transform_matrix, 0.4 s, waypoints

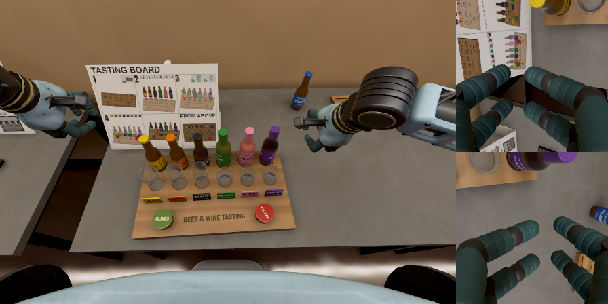R 426 -218 1066, 39 1 -92, 92 1 39, 12, tips 18 -1 127, 19 27 131, -19 27 131, -19 0 125. L 420 330 1124, 39 0 -92, -92 0 -39, 12, tips 19 1 128, 19 -27 131, -19 -27 131, -19 0 125. Base. Head 0 57. Camera 122 0 1470, 54 0 -84, 0 -100 0
right matrix: -0.016 0.920 0.391 0.426 1.000 0.012 0.013 -0.218 0.007 0.391 -0.920 1.066; gripper: 0.012; thumb: 0.018 -0.001 0.127; index: 0.019 0.027 0.131; middle: -0.019 0.027 0.131; ring: -0.019 0.000 0.125
left matrix: -0.003 -0.922 0.387 0.420 -1.000 0.001 -0.005 0.330 0.004 -0.388 -0.922 1.124; gripper: 0.012; thumb: 0.019 0.001 0.128; index: 0.019 -0.027 0.131; middle: -0.019 -0.027 0.131; ring: -0.019 0.000 0.125
base: 0.000 0.000 0.000
head: 0.002 0.999

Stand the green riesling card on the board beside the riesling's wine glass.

right matrix: -0.042 0.918 0.394 0.421 0.999 0.039 0.016 -0.313 0.000 0.394 -0.919 1.114; thumb: 0.017 -0.001 0.127
left matrix: 0.008 -0.920 0.392 0.421 -1.000 -0.007 0.004 0.330 -0.001 -0.392 -0.920 1.124; gripper: 0.013; thumb: 0.018 0.002 0.128
head: 0.003 0.999
